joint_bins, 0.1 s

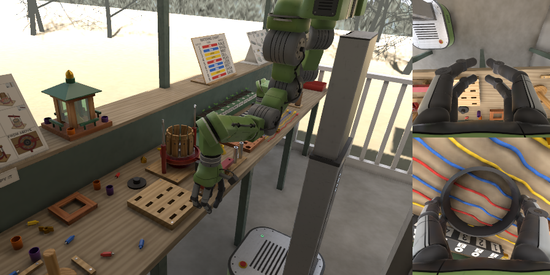R joints 43 15 25 40 152 95 -13, 424 -522 24, 0 0 -100, -51 86 0, 126, tips 18 -77 145, 18 75 146, -18 75 145, -18 -77 145. L joints 85 -24 72 61 127 139 -51, 114 579 209, 0 0 -100, 5 100 0, 16, tips 18 16 146, 18 -16 147, -18 -15 147, -18 16 146. Torso joints 810. Base. Camera -249 1187 785, 48 -76 -44, -83 -55 5

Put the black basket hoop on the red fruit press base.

128 128 128 128 128 128 128 234 128 140 130 128 110 128 128 110 128 128 145 127 128 128 128 128 128 128 128 32 128 128 128 128 128 128 128 128 128 128 128 128 128 128 128 128
